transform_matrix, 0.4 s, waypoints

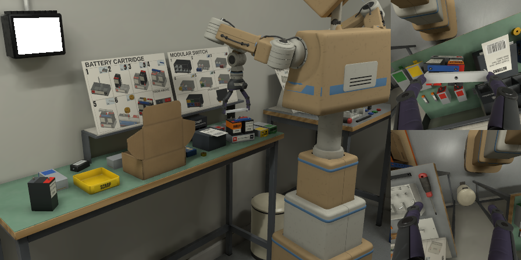R 341 -377 177, 0 0 -100, 0 100 0, 126, tips 0 -74 146, 0 74 147. L 388 200 166, 1 0 -100, 10 100 0, 117, tips 0 68 147, 0 -66 147. Base. Camera -1065 1302 602, 82 -49 -28, -52 -85 -2
right matrix: -1.000 0.001 -0.002 0.341 0.000 1.000 0.003 -0.377 0.002 0.003 -1.000 0.177; gripper: 0.126; thumb: 0.000 -0.074 0.146; index: 0.000 0.074 0.147
left matrix: -0.995 0.096 0.007 0.388 0.096 0.995 -0.003 0.200 -0.007 -0.003 -1.000 0.166; gripper: 0.117; thumb: 0.000 0.068 0.147; index: 0.000 -0.066 0.147
base: 0.000 0.000 0.000

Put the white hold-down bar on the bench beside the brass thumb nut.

right matrix: -1.000 0.001 -0.002 0.341 0.001 1.000 0.002 -0.376 0.002 0.002 -1.000 0.178
left matrix: -0.992 -0.130 0.002 0.320 -0.130 0.992 0.004 0.329 -0.002 0.004 -1.000 0.166; gripper: 0.102; thumb: 0.000 0.029 0.148; index: 0.000 -0.009 0.143
